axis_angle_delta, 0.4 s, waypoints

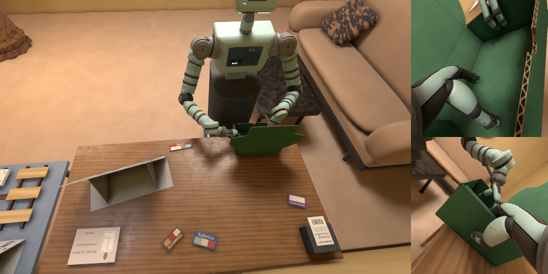R 433 -69 801, 2 30 -95, 5 95 30, 3, tips 13 32 102, 19 48 103, 4 49 103. L 450 102 779, 2 -1 -100, -78 63 -2, 81, tips 13 7 103, 18 -89 104, 3 -90 105. Base. Camera 1025 -322 1769, -54 7 -84, 10 99 2

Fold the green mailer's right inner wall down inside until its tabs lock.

right position: 0.0 0.3 -0.3; rotation: -1.00 0.08 0.02 15.7; gripper: 0.1; thumb: 0.4 2.9 -1.7; index: -0.3 -2.0 -1.1; middle: 0.0 -0.8 -0.4
left position: -0.1 0.0 -0.8; rotation: 0.42 0.90 -0.07 1.2; thumb: 0.1 -0.2 0.0; middle: 0.1 0.3 0.2
base: 0.0 0.0 0.0
